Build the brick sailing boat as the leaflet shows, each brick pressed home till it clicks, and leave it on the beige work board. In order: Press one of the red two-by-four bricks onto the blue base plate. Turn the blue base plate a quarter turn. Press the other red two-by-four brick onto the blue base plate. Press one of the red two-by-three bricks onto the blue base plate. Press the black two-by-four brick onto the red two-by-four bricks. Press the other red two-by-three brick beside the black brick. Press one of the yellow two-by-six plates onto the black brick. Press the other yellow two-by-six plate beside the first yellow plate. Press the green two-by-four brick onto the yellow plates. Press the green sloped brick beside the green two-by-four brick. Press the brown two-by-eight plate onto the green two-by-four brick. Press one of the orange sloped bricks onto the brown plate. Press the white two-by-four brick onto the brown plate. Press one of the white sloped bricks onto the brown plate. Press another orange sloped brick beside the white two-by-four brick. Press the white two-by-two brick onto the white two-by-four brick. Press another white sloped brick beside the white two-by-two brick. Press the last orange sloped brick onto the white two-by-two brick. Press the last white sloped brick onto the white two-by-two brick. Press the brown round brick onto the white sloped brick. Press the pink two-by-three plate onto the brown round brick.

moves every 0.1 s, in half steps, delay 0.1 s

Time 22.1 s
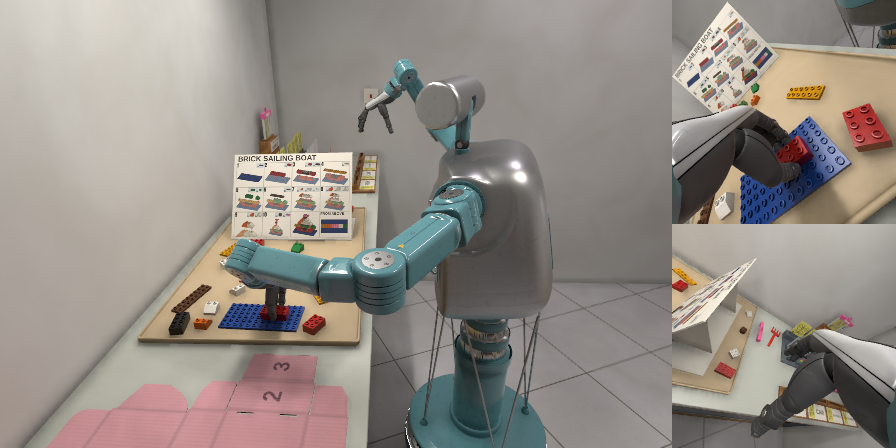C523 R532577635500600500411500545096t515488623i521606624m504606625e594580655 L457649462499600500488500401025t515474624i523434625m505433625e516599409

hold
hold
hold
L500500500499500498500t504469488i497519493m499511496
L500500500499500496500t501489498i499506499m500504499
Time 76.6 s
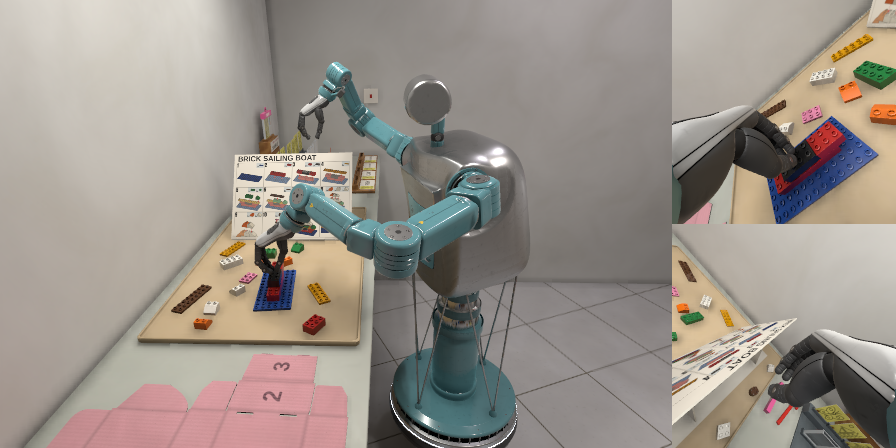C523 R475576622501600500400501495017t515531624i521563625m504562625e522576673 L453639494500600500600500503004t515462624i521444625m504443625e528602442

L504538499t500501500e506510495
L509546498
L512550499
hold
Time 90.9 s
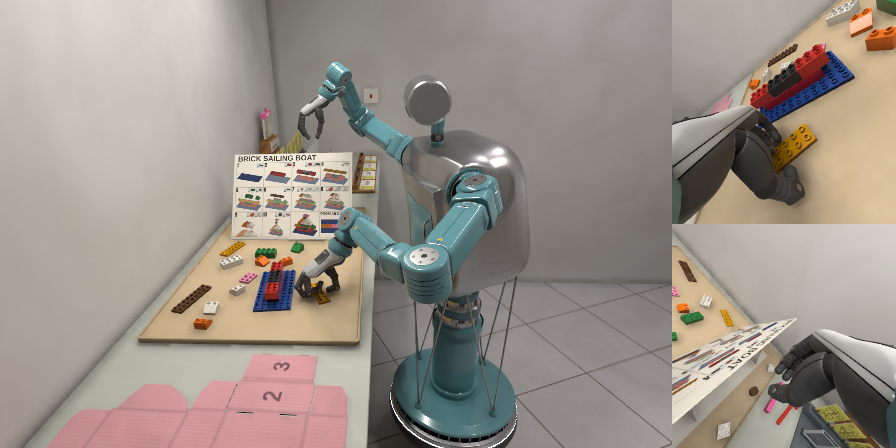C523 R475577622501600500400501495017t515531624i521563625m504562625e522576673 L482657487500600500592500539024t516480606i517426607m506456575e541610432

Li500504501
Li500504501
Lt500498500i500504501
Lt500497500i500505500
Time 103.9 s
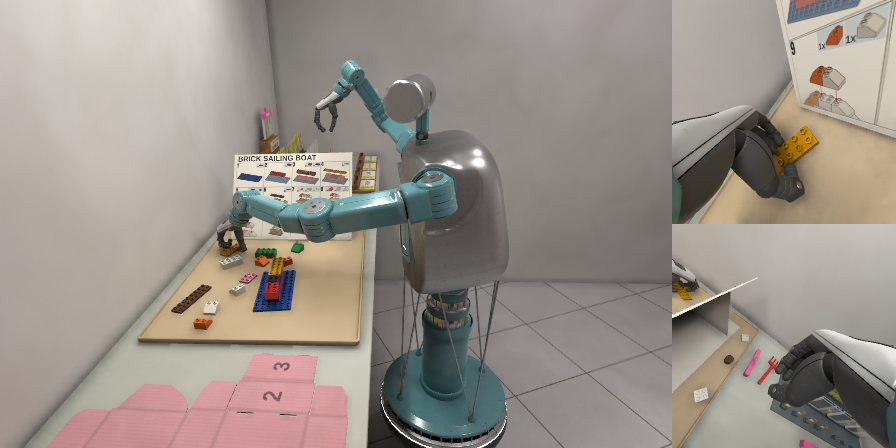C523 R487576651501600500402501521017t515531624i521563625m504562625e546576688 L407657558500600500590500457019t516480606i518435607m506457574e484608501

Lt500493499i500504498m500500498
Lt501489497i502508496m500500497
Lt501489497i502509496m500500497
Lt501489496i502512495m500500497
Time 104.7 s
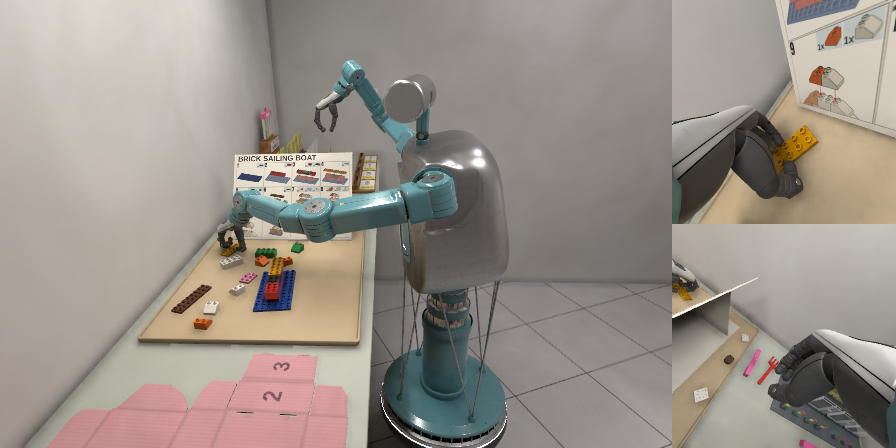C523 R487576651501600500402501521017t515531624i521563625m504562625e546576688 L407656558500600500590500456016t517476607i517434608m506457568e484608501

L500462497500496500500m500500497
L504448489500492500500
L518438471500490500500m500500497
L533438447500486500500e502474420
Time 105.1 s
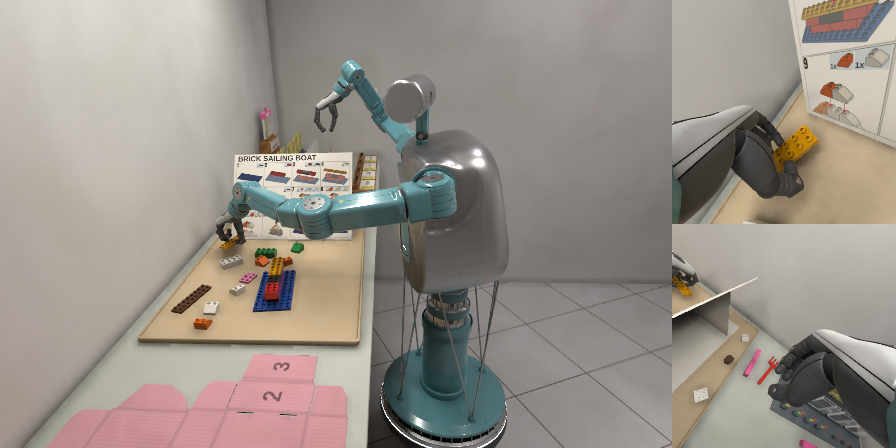C523 R487576651501600500402501521017t515531624i521563625m504562625e546576688 L409646556500600500592500461016t518476607i517434608m506457565e484604496

L543454424500484500500e510482401
L551476413502486499500t499490495m500499499e519496394
L555492407500486497500e529504394
L556500406500484497500e536504399
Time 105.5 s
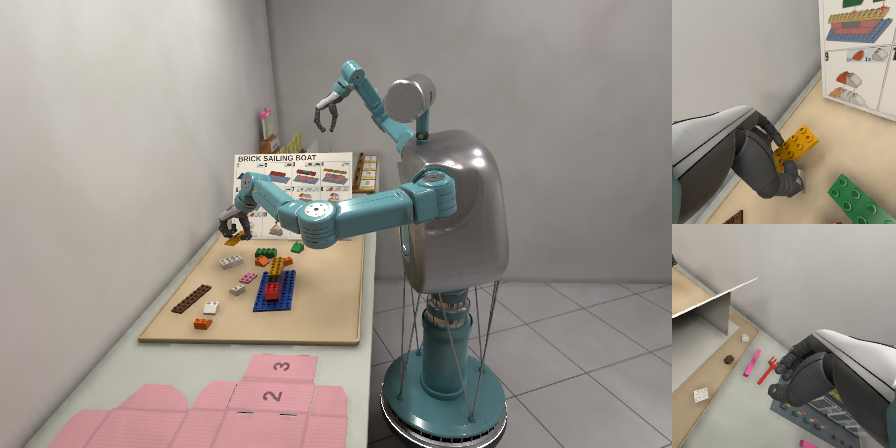C523 R487577651501600500402501521017t515531624i521563625m504562625e546576688 L419639538499600500596501471016t517476607i517434608m506456563e487602474

L558502405499484498500
L558502405499484498500
L555500404499484498500
L555500404500486497500
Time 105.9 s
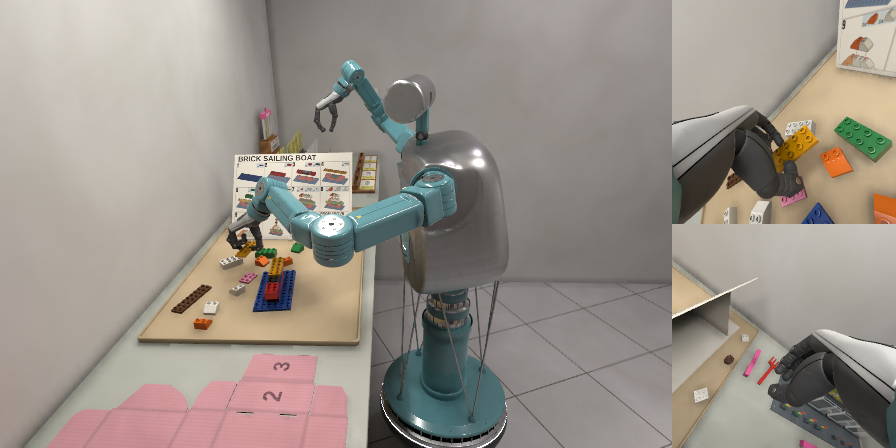C523 R487576651500600500402501521017t515531624i521563625m504562625e546576688 L431639518499600500599501483016t517476607i517434608m506456563e497603454

L556502406500486497500
L556502406499484498500
L556502406499484498500
L553500409499486498500e579482439
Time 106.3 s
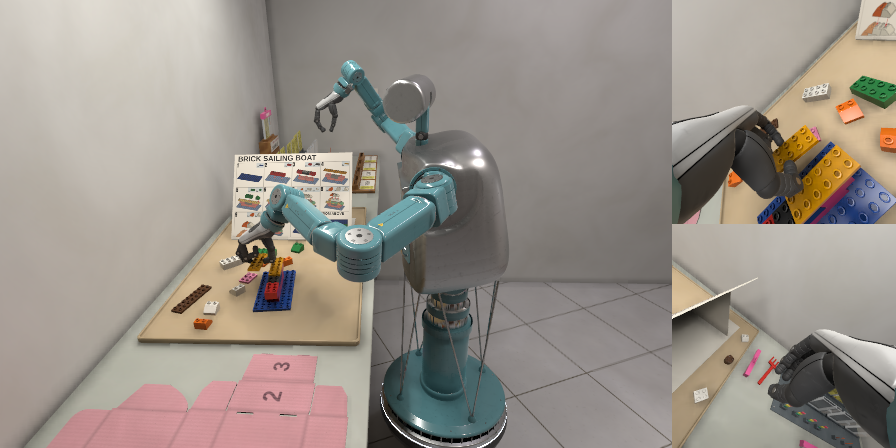C523 R487576651501600500402501521017t515531624i521563625m504562625e546576688 L443640497499600500600501494016t517476607i517434608m506456563e513602438

L547500421499488498500
L538500435500490500500
L527502454502492499500
L518500468
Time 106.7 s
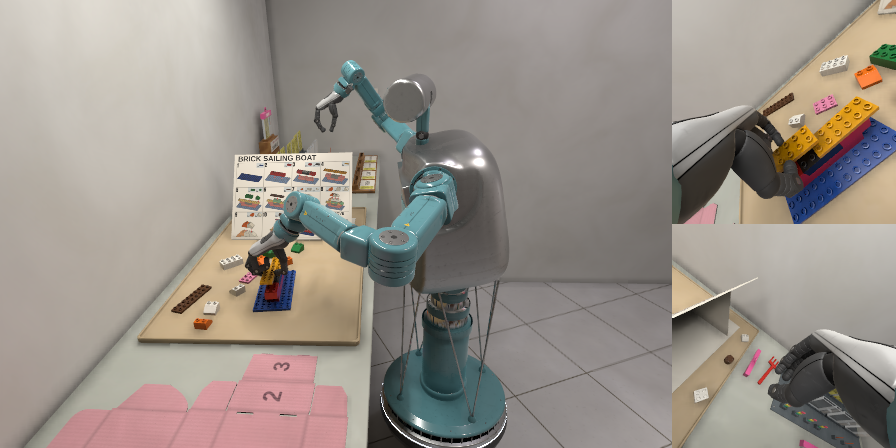C523 R487577651501600500402501521017t515531624i521563625m504562625e546576688 L452640483500600500600500502016t517476607i517434608m506456563e526599430

L509500483499498498500
hold
hold
hold
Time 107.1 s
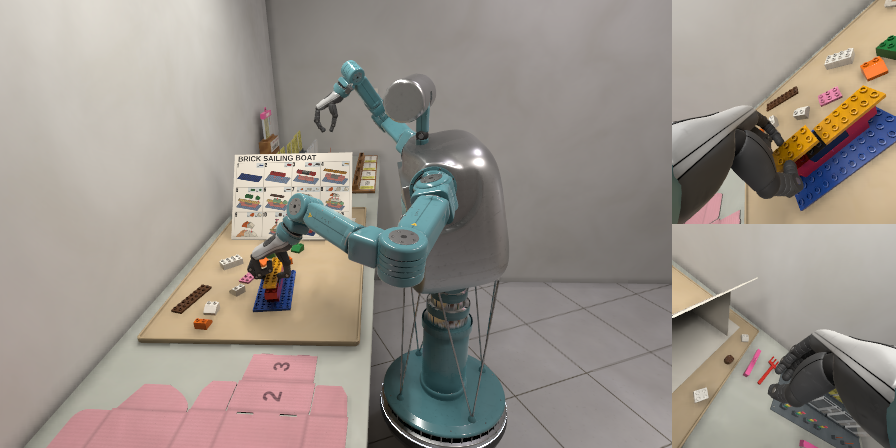C523 R487576651501600500402501521017t515531624i521563625m504562625e546576688 L453640481500600500600500503016t517476607i517434608m506456563e528598429

L498514501506502501500
L497526502508502501500
L498526501507502500500
L500516503
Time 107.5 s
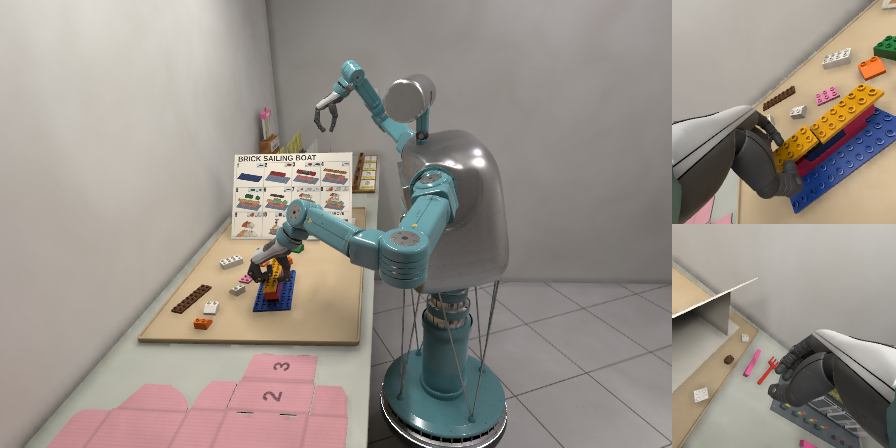C523 R487576651501600500402501521017t515531624i521563625m504562625e546576688 L452644481500600504600500502016t517476607i517434608m506456563e530599428

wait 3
L498504501t499495498i501507497
Lt501500500i500501500
Lt500501500i500499500
Lt500502500i500498500
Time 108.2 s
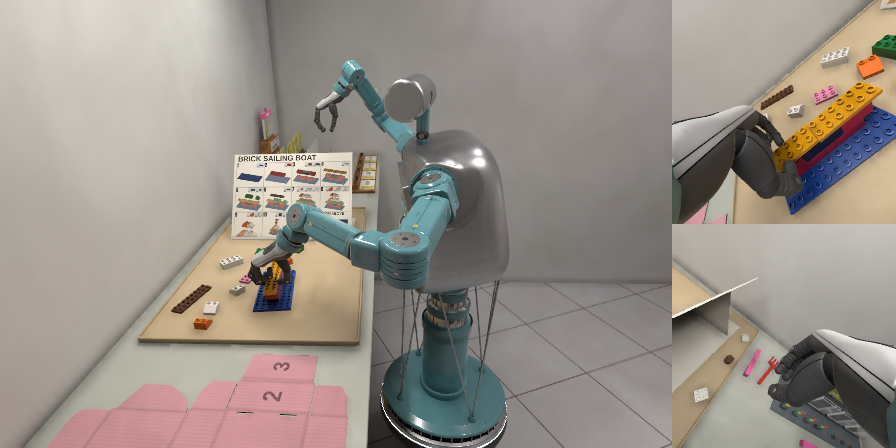C523 R487576651501600500402501521017t515531624i521563625m504562625e546576688 L452645481500600505600500502017t518476607i517433608m506456563e530599428

Lt500503500i500497500
Lt499503500i499497500
L501496502t499505500i499494500m500501504
L502490503498500501500t500496499i501504499m500501511
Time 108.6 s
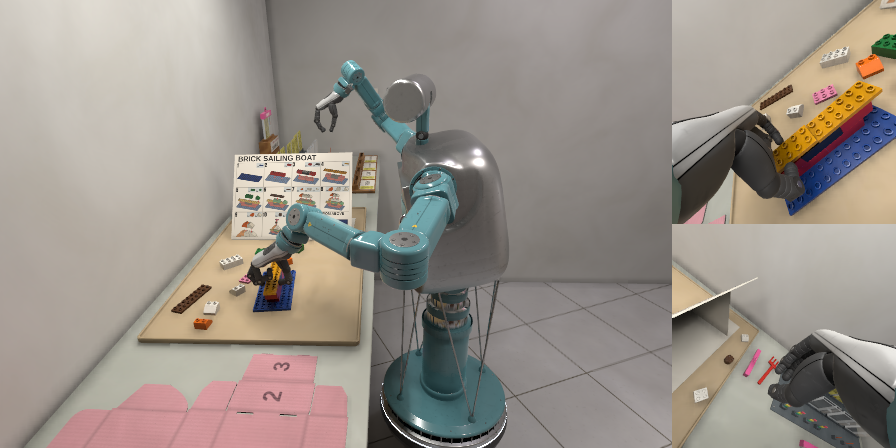C523 R487576651501600500402501521017t515531624i521563625m504562625e546576688 L452645482500600505600500502023t517480607i517429608m506456564e530599428

L502482506496498501500t501489499i502511499
L502480509492496499500t501487499i502513499
L500486507t500490500i500505500
L500496503497500500500t500494500i499498500
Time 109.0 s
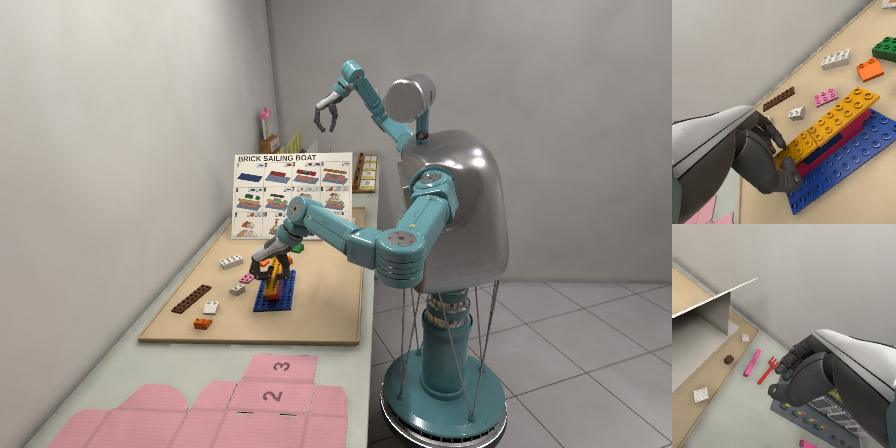C523 R487576651501600500402501521017t515531624i521563625m504562625e546576688 L453641483500600500600500503006t517469607i518440608m506457574e527599429

Lt500496500
Lt500501500i500502500
L500500500t500503498i501508498m500500499
Lt500499499i500505500m499500500
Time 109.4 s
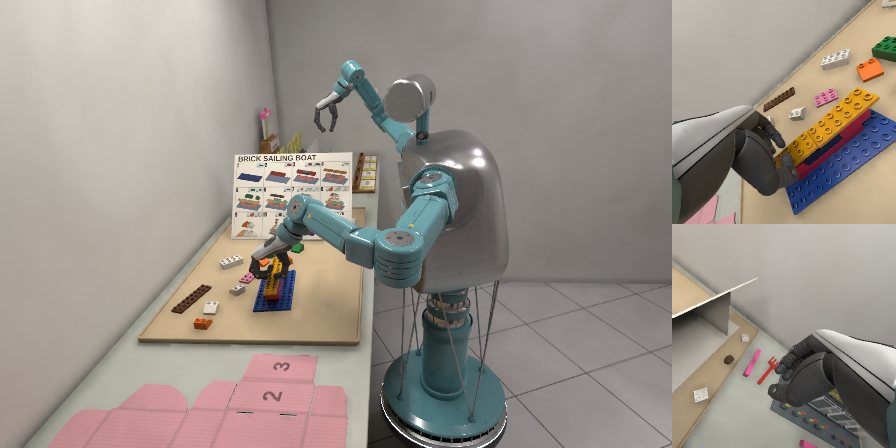C523 R487576651501600500402501521017t515531624i521563625m504562625e546576688 L453641483500600500600500503004t517467607i518440608m506457574e527599429

Lt500497499i500502499
Lt501492498i501503498m500500498
L500506500t500498501i500500501m500500501
L500514500t500500499i500503499m501500500
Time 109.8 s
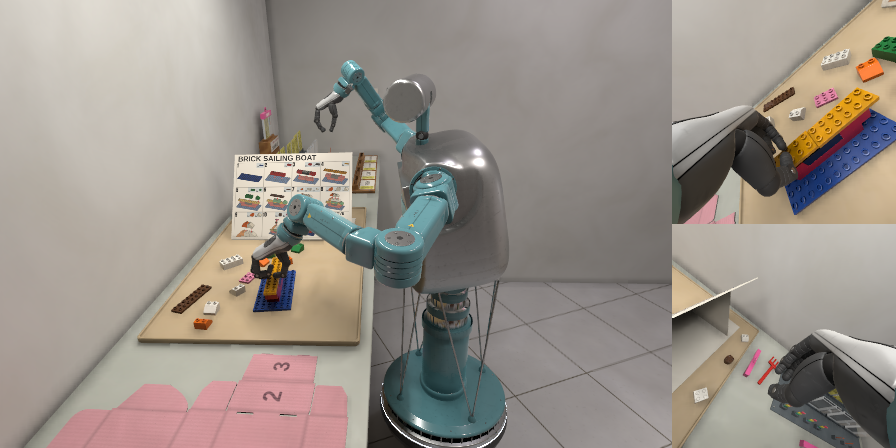C523 R487576651501600500402501521017t515531624i521563625m504562625e546576688 L453642483500600500600500503000t518462605i519444606m506457573e527599429

L504528499t500502502i500498502m500500502
L507538500t500501501i500499501
L510544500t500502502
L509548498t500499501i500502501m500500499
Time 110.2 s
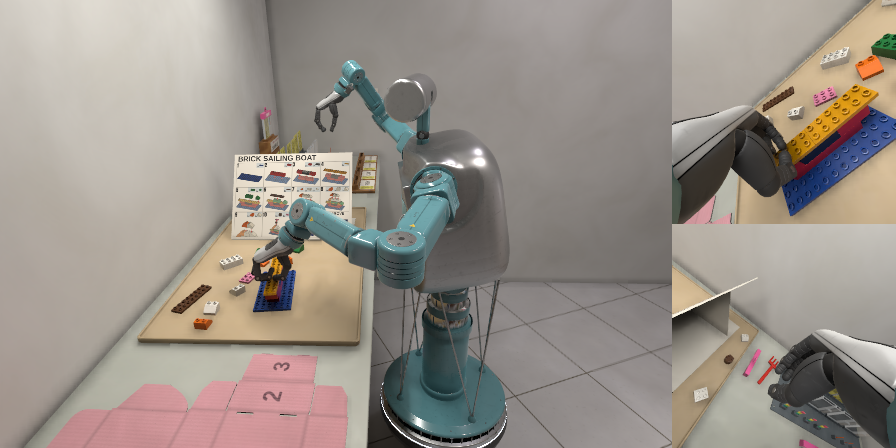C523 R487576651500600500402500521017t515531624i521563625m504562625e546576688 L453644483498600501600502503000t518462604i519443605m506457575e528600429

L509546498t501496499i501505499m500500497
L509542498t501494499i501507499m500500498
L504522499t501498501i500504501
L503498500t500506504i499497504m500500501
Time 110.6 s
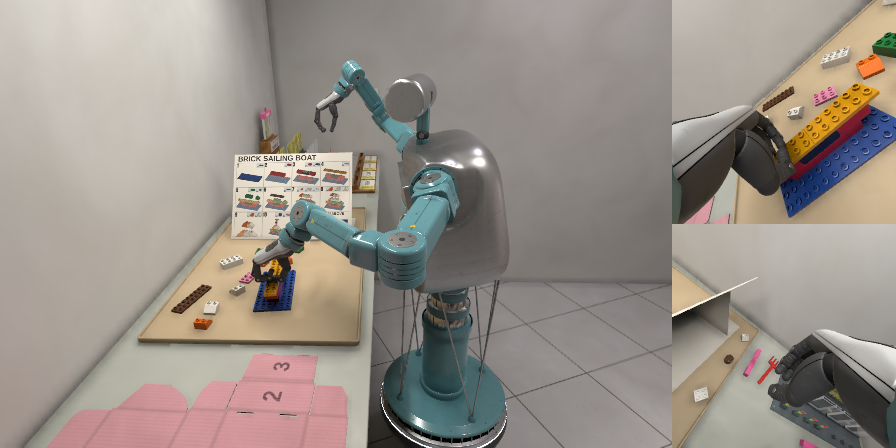C523 R487577651501600500402501521017t515531624i521563625m504562625e546576688 L452644483498600501600502503000t518458602i520445603m506457572e528600429

L503478500t500511505i498493505m500500502
L503464500i498492504
L500472500
L500490500
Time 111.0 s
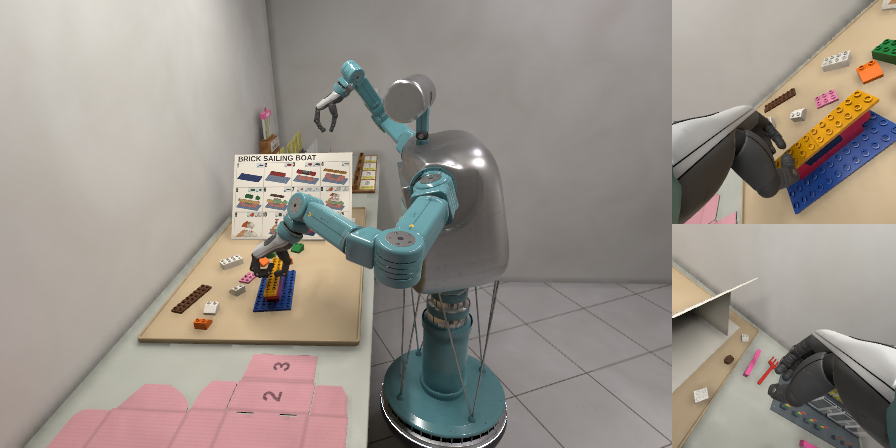C523 R487576651500600500402500521017t515531624i521563625m504562625e546576688 L453639483500600500600500503006t518468606i518438608m506457574e527599429

hold
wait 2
Lt500503504i499496506m500500504
Lt500515514i498483515m499495522
Lt501531517i499468516m498473543
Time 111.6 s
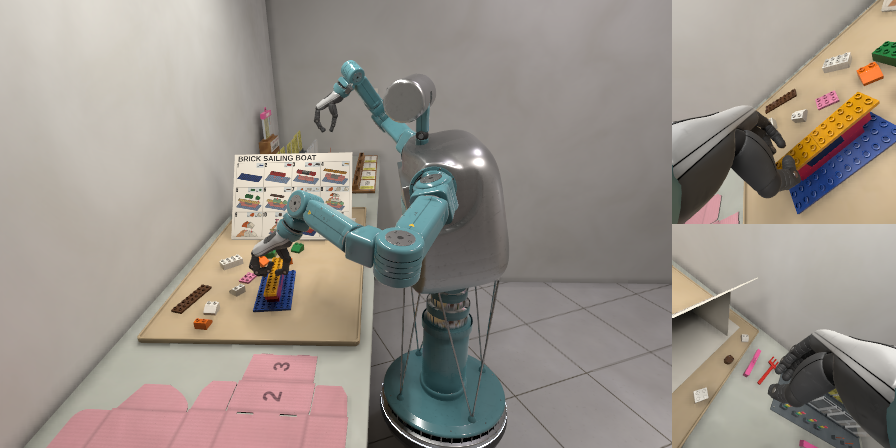C523 R487576651501600500402501521017t515531624i521563625m504562625e546576688 L453639483500600500600500503013t518473612i516432616m506457581e527599429

Lt500534513i501464509m497448545
Lt498528504i505474501m499447529
Lt497515499i505488498
Lt497508498m501480500
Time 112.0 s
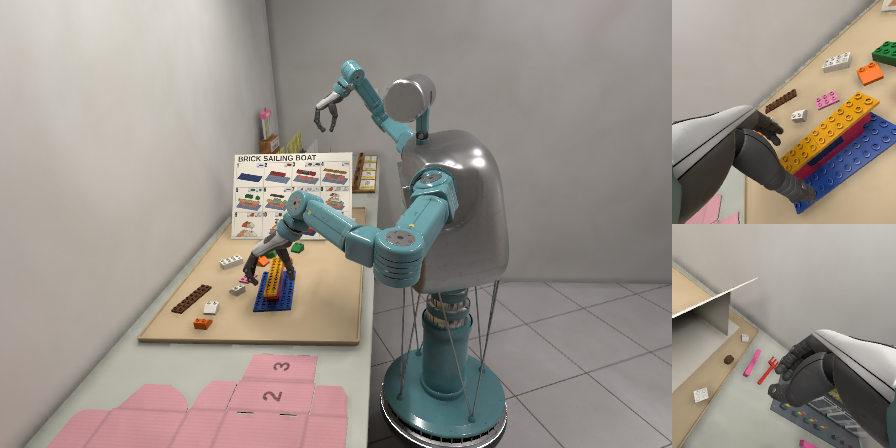C523 R487576651501600500402501521017t515531624i521563625m504562625e546576688 L453639483500600500600500503094t517508624i520396625m504403626e527599429

hold
hold
Lt500501500
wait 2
L499486506500504500500t500492501i501500500m500503500
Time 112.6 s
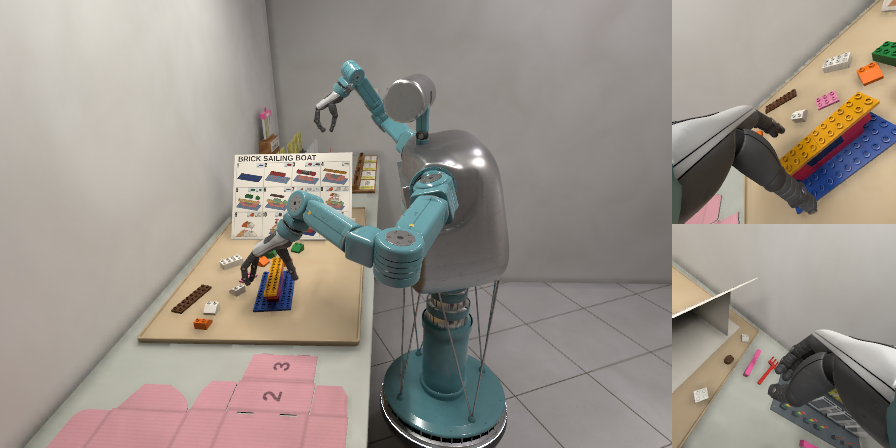C523 R487576651501600500402501521017t515531624i521563625m504562625e546576688 L453639483500600500600500503096t515513623i521398625m504393625e527599429

L495472514500512500500t500488501i500506500m500509500
L492474529500522500500t500489501i500509500m500512500
L489486541500532500500t500488500i500508499m500512500e480494507
L488494547500538500500t500487500i500509499m500512500
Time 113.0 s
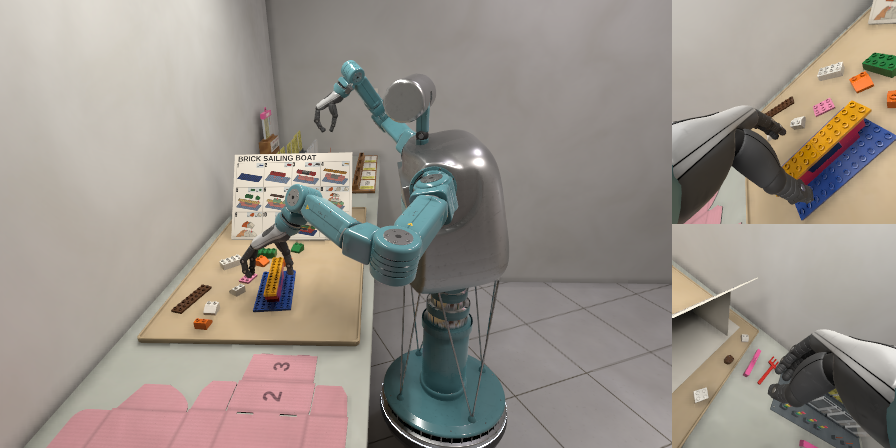C523 R487576651501600500402501521017t515531624i521563625m504562625e546576688 L452634487500600500600500491081t515501624i521406626m504403625e524598431

L488498550500538500500t500487500i500510500m500512500
L488500550500538500500t500487500i500512500m500512500
L488500550500538500500t500489500i500512500m500512500
L488500550501536502500t500501500i501500500m500501500
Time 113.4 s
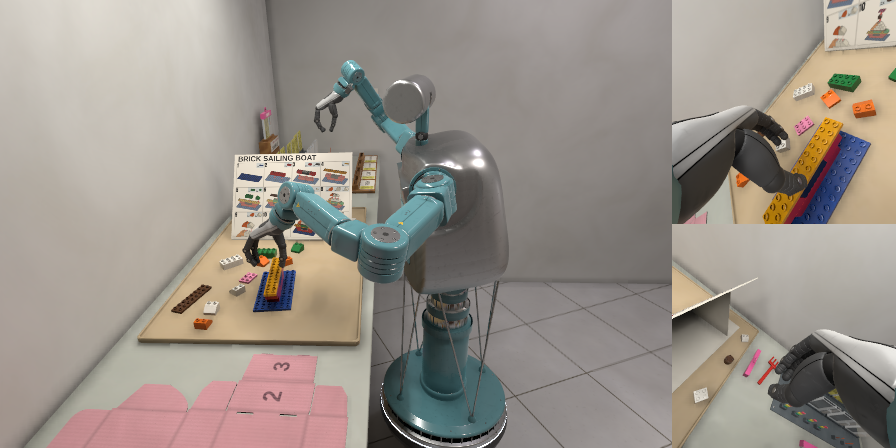C523 R487576651500600500402500521017t515531624i521563625m504562625e546576688 L449634498501600500593499463053t515486624i521419626m504418625e517599435

L488500550501536502500t500495500i500503500m500502500
L488500550500538500500t500501500i500503500m500502500
L488500550500538500500t500497500m500505500
L488500550500536500500t500498500i500504500m500505500
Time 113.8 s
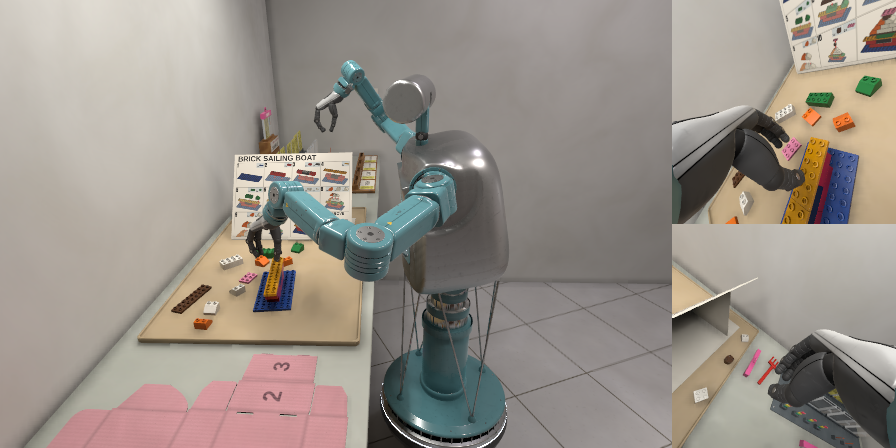C523 R487576651501600500402501521017t515531624i521563625m504562625e546576688 L447634509500600500579500439045t515483624i521423626m504422625e510600440

L488500550500536500500t500496500i500503500m500501500
L488500550501538502500t501487498i500508499m500503499
L488500550501538502500t500499500i500502500m500501500
L488500550500538500500i500499500
